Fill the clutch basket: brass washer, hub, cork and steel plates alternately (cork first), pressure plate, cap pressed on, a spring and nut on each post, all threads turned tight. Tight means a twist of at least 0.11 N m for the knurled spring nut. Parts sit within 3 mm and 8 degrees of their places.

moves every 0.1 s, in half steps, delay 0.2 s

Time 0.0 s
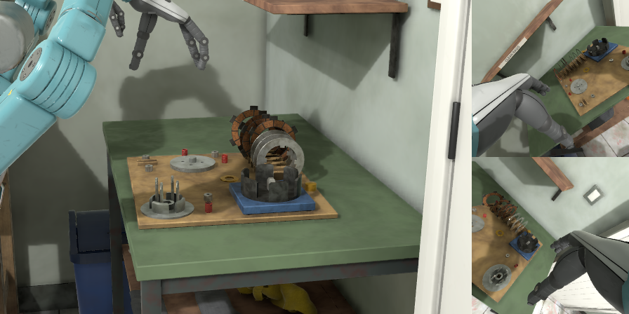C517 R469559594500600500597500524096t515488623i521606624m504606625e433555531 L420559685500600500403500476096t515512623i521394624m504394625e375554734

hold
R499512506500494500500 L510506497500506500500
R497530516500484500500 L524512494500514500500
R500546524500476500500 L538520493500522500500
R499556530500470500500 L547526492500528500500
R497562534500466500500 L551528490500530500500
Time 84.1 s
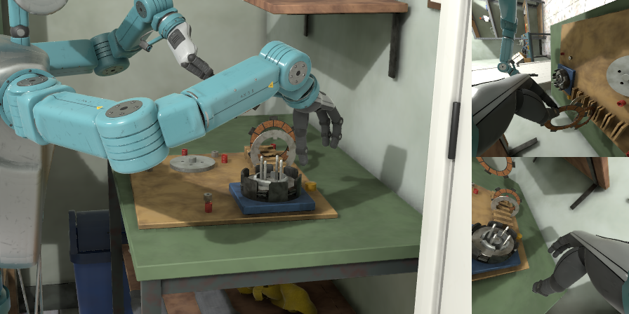C517 R537598592511599513560483578070t515504624i521589625m504589625e461575529 L486582673574567512495488599000t515461624i517448626m507455563e419581742

L491486469525524484500
L499492462523524484500
L507500461523522482500
L511504461525522482500
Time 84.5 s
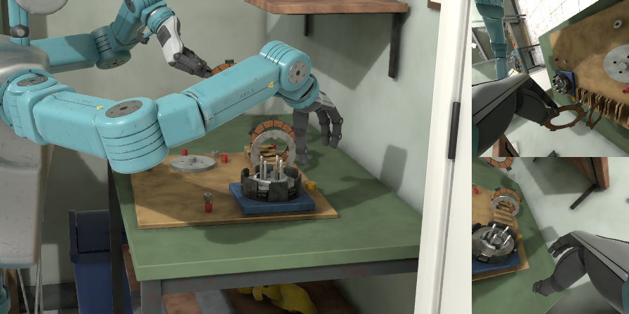C517 R537598592511599513560483578070t515504624i521589625m504589625e461575529 L484578667583554509509470595000t515461624i517448626m507455563e420576740

L515510463525524482500
L517512464523524482500
L519514468523522482500t503489496i502511496
L519516468523522482500
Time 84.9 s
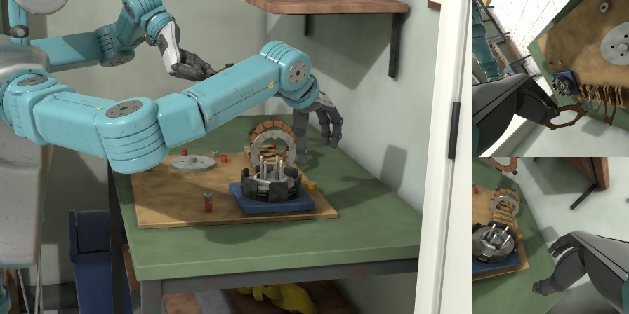C517 R537598592511599513560483578070t515504624i521589625m504589625e461575529 L486579658591541503519451585000t515461624i517448626m507455563e423574735

L521518468523522482500
L521520468525524482500
L522520470525524482500
L522520472523522482500
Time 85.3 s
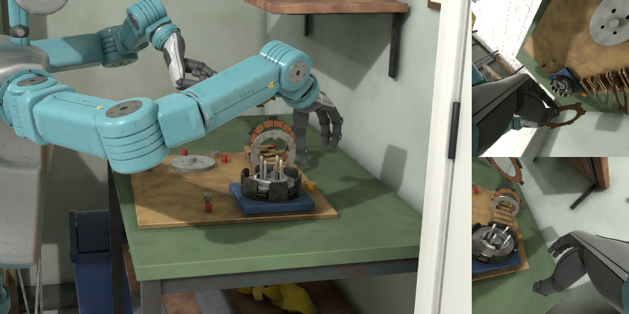C517 R537598592511599513560483578070t515504624i521589625m504589625e461575529 L491582651595529493525435572000t515461624i517448626m507455563e426574731

L522522474523522482500
L522524474523522484500
L522524474525522484500
L522524474525522482500
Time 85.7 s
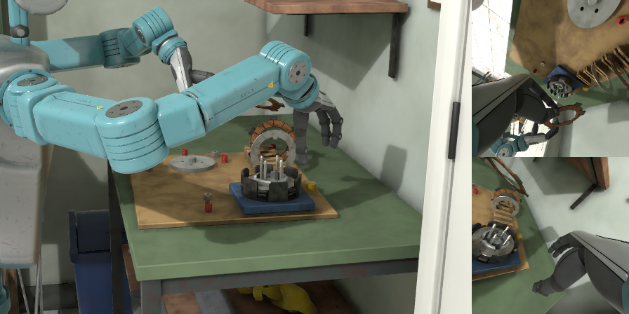C517 R537598592511599513560483578070t515504624i521589625m504589625e461575529 L496586645596518481526420554000t515461624i517448626m507455563e428575726

L522526476523524482500
L522528478523524482500
L522530480523522482500
L520530480525522482500
